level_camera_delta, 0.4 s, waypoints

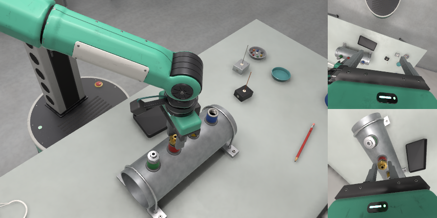R 52 612 407, 0 100 0, -44 0 90, 32. L 34 334 794, 0 100 0, 63 0 77, 110. Camera 789, 3 78 63, 100 -4 0

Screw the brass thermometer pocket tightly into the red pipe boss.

R500500500500496500508 L500500500500500500500
